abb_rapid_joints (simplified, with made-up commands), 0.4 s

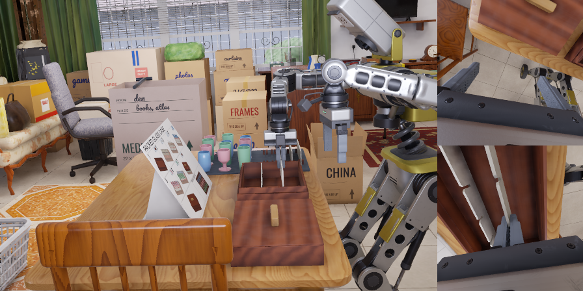R joints 90 8 -99 86 -89 78 -2, 430 39 860, 1 4 -100, -98 18 0, 3. L joints 124 82 -108 97 -83 105 -166, 377 460 1011, 0 0 -100, -3 -100 0, 110. Torso joints 361. Base. Camera 763 1634 1354, -7 -97 -25, -99 9 -6
T_ROB_R: MoveAbsJ [90.5,7.9,-99.3,85.6,-88.7,78.4,-2.4], v10, fine, tool0;
T_ROB_R: g_MoveTo 3.3;
T_ROB_L: MoveAbsJ [124.3,81.8,-108.4,97.2,-83.4,104.9,-166.0], v10, fine, tool0;
T_ROB_L: g_MoveTo 110.0;
Set_torso [361.2];
Set_base [0.0,0.0,0.0];

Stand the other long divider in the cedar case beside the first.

T_ROB_R: MoveAbsJ [88.0,5.5,-101.4,82.3,-90.2,77.8,-2.9], v80, fine, tool0;
T_ROB_R: g_MoveTo 0.3;
Set_base [-0.1,0.0,0.0];
